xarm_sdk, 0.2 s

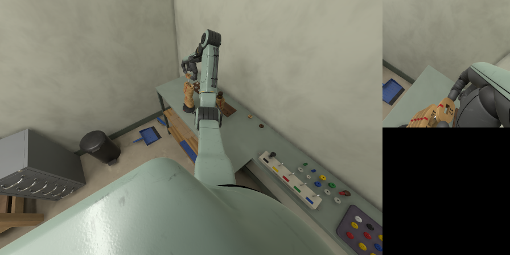R 466 646 272, -6 0 -100, -1 100 0, 24, tips 22 26 129, 23 86 130, 8 54 76, -13 52 68. Base. Head 55 55. Camera 71 59 738, 33 47 -82, 82 -57 0
arm.set_servo_cartesian([465.8, 645.6, 271.7, 179.9, -3.3, -179.5])
arm.set_gripper_position(180)
arm.move_thumb(22.0, 26.3, 129.0)
arm.move_index(22.6, 86.1, 130.4)
arm.move_middle(8.0, 53.6, 75.8)
arm.move_ring(-13.5, 51.6, 67.6)
base.move(0.0, 0.0, 0.0)
head.move(55.1, 55.0)

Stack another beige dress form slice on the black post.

arm.set_servo_cartesian([466.7, 645.3, 264.5, 179.9, -3.3, -179.6])
arm.set_gripper_position(68)
arm.move_thumb(22.7, 32.4, 127.8)
arm.move_index(22.9, 81.0, 128.7)
arm.move_middle(8.3, 53.1, 76.3)
arm.move_ring(-13.4, 50.8, 68.1)
